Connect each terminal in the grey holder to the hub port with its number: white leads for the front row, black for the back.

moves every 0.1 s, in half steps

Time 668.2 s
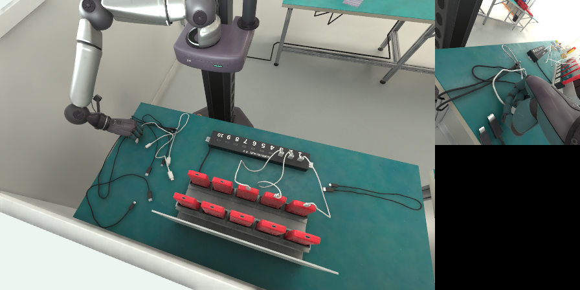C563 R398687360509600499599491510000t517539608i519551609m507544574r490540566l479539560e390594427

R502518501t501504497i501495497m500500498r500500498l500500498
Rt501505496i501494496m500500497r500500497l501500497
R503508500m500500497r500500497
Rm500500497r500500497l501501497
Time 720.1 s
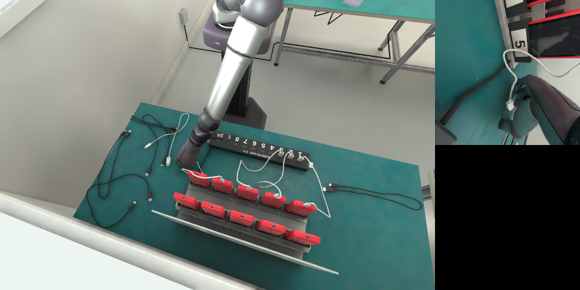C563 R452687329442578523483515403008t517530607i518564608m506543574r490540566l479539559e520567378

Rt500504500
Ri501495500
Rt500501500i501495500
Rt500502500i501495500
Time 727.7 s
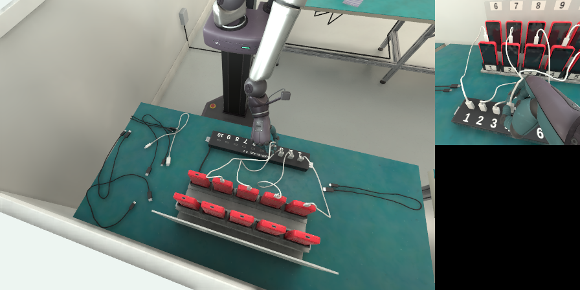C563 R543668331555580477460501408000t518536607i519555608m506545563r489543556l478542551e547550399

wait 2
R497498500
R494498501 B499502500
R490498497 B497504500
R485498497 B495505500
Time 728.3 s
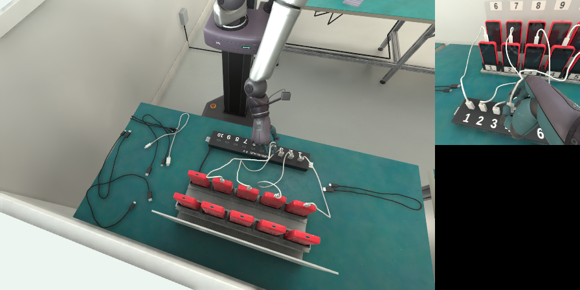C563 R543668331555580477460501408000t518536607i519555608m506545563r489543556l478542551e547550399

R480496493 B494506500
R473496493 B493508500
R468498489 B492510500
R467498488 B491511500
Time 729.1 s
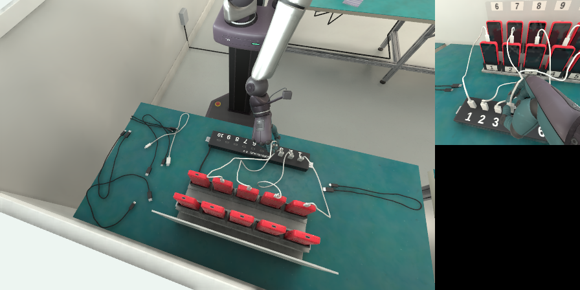C563 R544668332555580477460501408000t518536607i519555608m506545563r489543556l478542551e551550400

R457500484e464502478 B489513500
R456498482 B489513500
R459498485t502520487i504481486r500500499 B490512500
R459498485 B490511500
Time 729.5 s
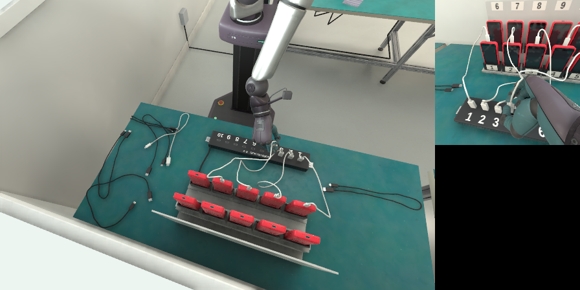C563 R544668331555580477460501409000t518536607i519555608m506545563r490543556l478542551e552551399

R461498486 B490511500
R464498488 B491510500
R468498489 B493509500
R473500490 B494507500
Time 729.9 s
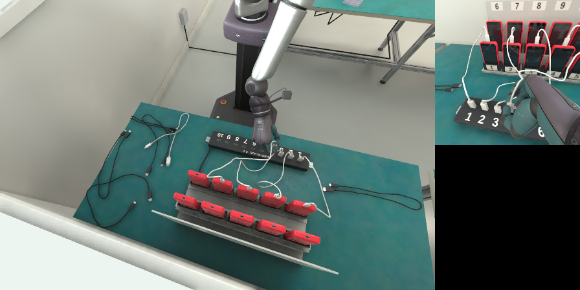C563 R544668331555580477460501408000t518536607i519555608m506545563r490543556l478542551e553551399

R474498491 B495506500
R482498494 B496504500
R487498498 B497503500
hold
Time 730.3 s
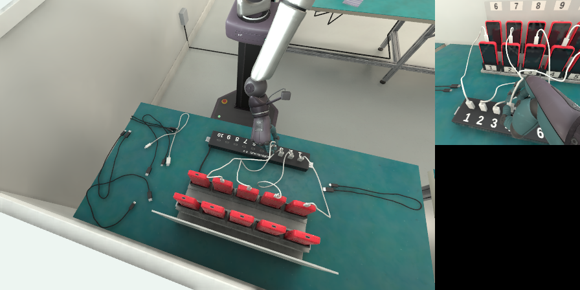C563 R543668331555580477460501409000t518536607i519555608m506545563r490543556l478542551e553552399

hold
hold
R499512502497506508500
R502526501497510515500
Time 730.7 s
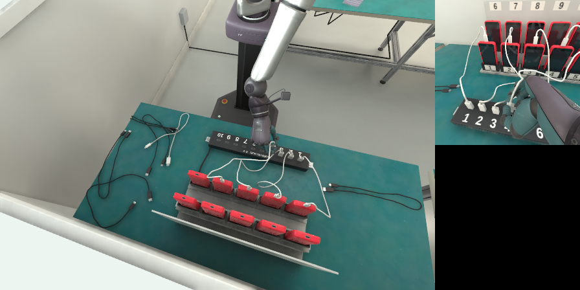C563 R543669331554581476459500409000t518536607i519555608m506545563r490543556l478542551e554552399

R502534501
R502532501
hold
R497510500499502502500
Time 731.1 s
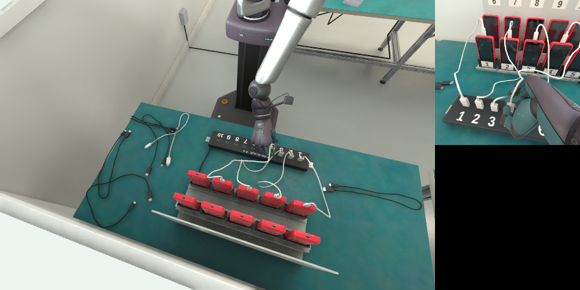C563 R543674331549583474456498410000t518536607i519555609m506545563r490543556l478542551e559557399

hold
hold
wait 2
R500500503500498500500
R500502503498496499500
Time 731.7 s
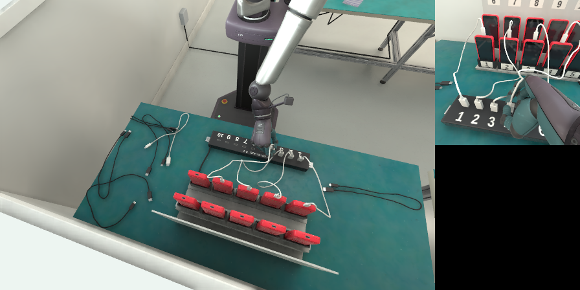C563 R543674330549583473455497411000t518536607i519555609m506545563r490543556l478542551e560557399

R500504503
R500506503
hold
R500504503
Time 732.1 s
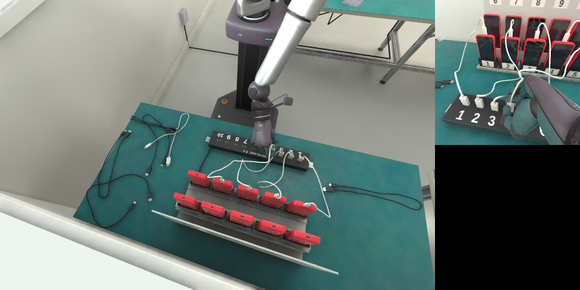C563 R543675330549583473457497410000t518536607i519555609m506545563r490543556l478542551e560558398

hold
hold
R499502502
hold
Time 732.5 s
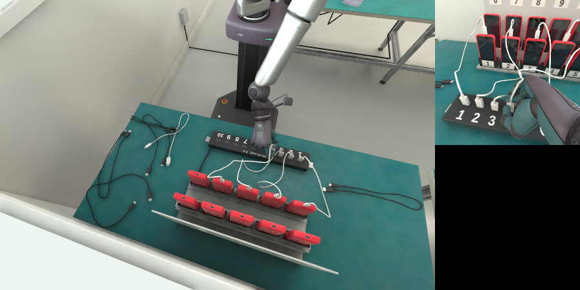C563 R543675330549583473457497410000t518536607i519555608m506545563r490543556l478542551e560559398

hold
hold
hold
R499502504
hold
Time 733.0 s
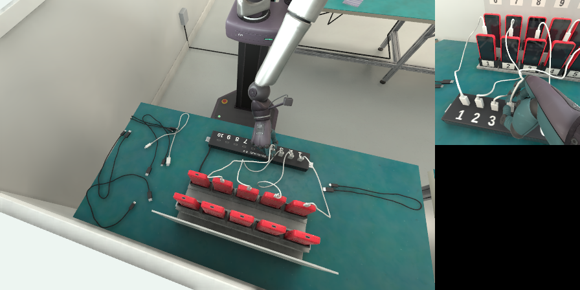C563 R543675330549583473457497410000t518536607i519555608m506545563r490543556l478542551e560559398

R502500504501498498500
R502500501501492498500
R500500500500484500500
R497500500500482500500
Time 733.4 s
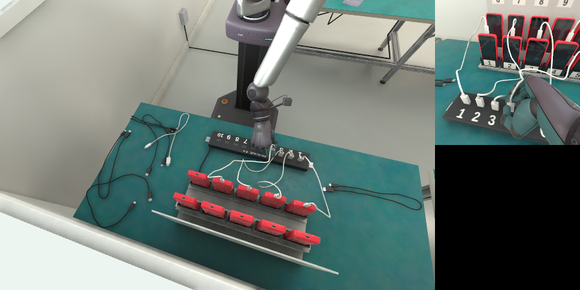C563 R543675330551583476461497408000t518536607i519555608m506545563r490543556l478542551e559559397

R496500499500484500500
R493500502500492500500
R493500502500500500500
R495500506500512500500
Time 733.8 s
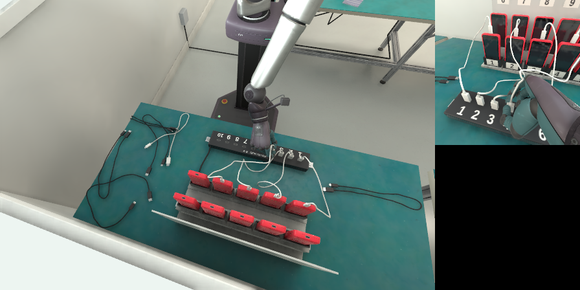C563 R543675330552583478465497406000t518536607i519555608m506545563r490543556l478542551e556559396

R495500506500520500500
R498500509500524500500
R498500509500526500500
R501500508500524500500
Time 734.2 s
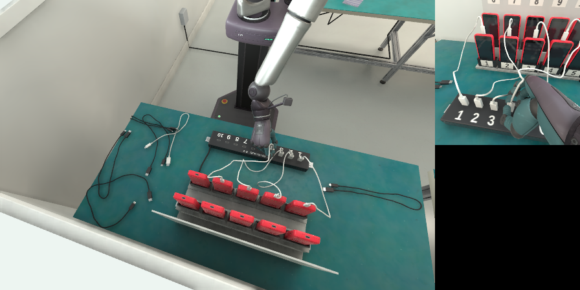C563 R543675331549583472454497411000t517536607i519555608m506545563r490543556l478542551e560559398

R502500507500518500500
R504502505
R505502504500500500500
R504500501500488500500
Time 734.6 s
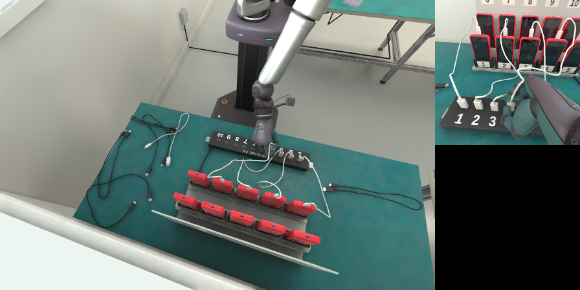C563 R543675331547583469450497414000t517536606i519555609m506545563r490543556l478542551e563559399

R503500500502482501500
R499500502500484500500
R496502502
R496502502500494500500
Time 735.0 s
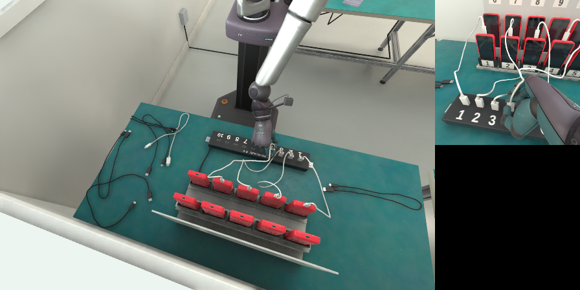C563 R543675331549583473456497410000t517536606i519555609m506545563r490543556l478542551e561559398

R496504502
hold
hold
hold
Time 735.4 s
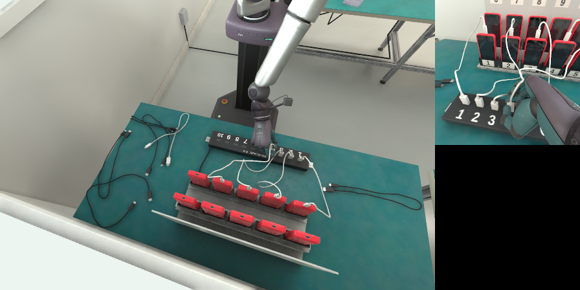C563 R543676331549583474457497410000t517536606i519555609m506545563r490543556l478542551e560559398

R498504503501498498500
R498504503501494496500
R496504505498492496500
R497506508494492498500
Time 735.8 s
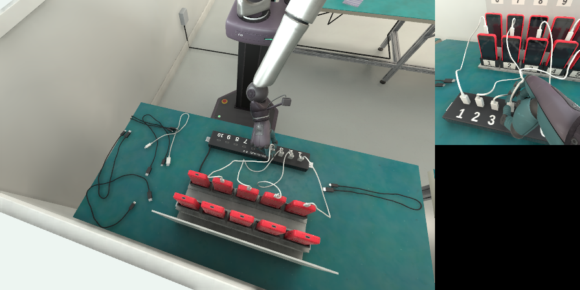C563 R543676331551582475460497408000t517536606i519555609m506545563r490543556l478542551e558559397

R497506508492496497500
R495506506492502494500
R495508506496510489500
R494508505498516489500
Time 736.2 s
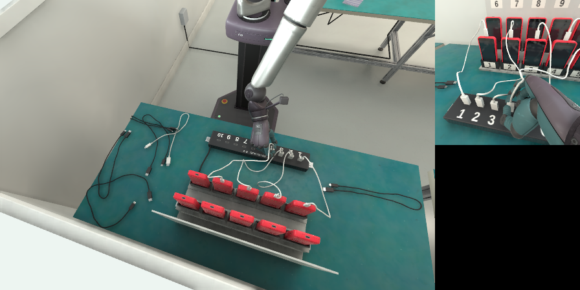C563 R543676331554579471459495409000t517536606i519555608m506545563r490543556l478542551e558561396

R495508504504520488500
R496506502507522490500
R496506502510520493500
R496506502511516498500
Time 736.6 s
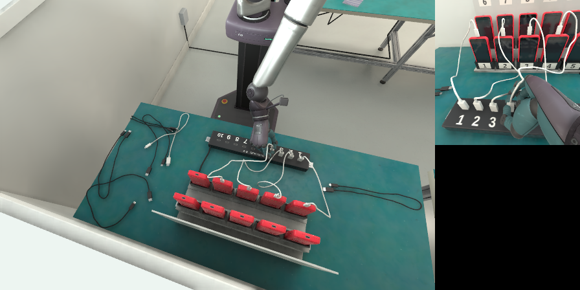C563 R543676330554578468449500414000t517536606i519555608m506545563r490543556l478542551e558560396

R499506502512508501500
R499506502509500504500
R500506503502490507500
R501504506495486506500e493508492
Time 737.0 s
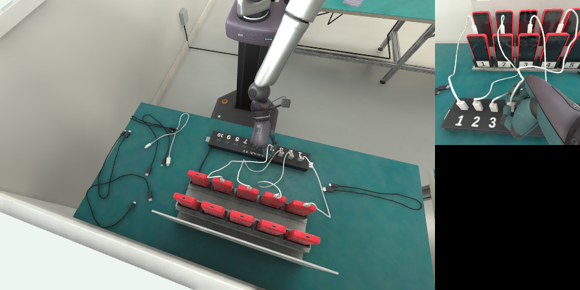C563 R543676330553580471450502414000t517536606i519555608m506545563r490543556l478542551e558558397

R500504507494486505500
hold
hold
hold
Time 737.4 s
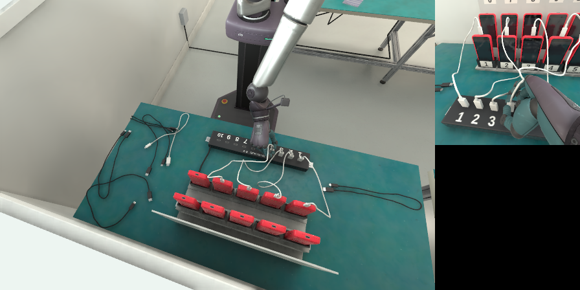C563 R543676330553580471454499411000t517536606i519555608m506545563r490543556l478542551e557559396

hold
R500506503502496507500
R502508504503492510500
R502508504500488510500
R500508507495490506500
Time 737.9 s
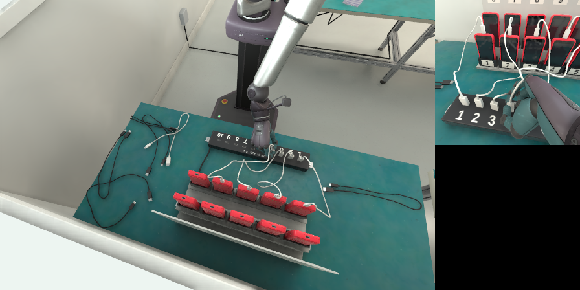C563 R543676330551582474457498410000t517536606i519555608m506545563r490543556l478542551e558559396

R497510508493494500500
R497510508494502495500
R495510506496510492500
R495512506498516489500
